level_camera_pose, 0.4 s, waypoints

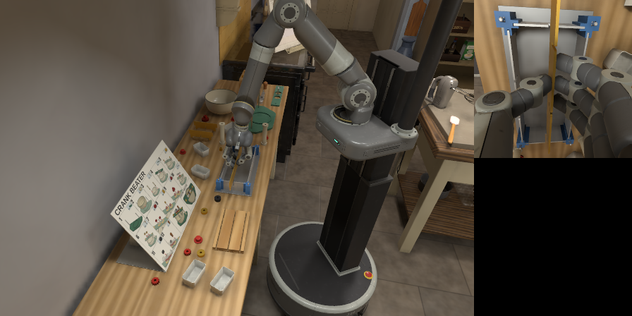R 7 910 1166, -10 99 2, -98 -10 18, 0, tips 0 -12 175, 30 9 177, 0 9 177, -30 9 177. Base. Camera 1036, 1 61 79, 100 -1 0
R502727542490599502402490518000t500500500i500500500m500500500r500500500 B500500500

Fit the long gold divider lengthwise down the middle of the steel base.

R505729561488599503402488518000t500520490i500489495m500489495r500489495
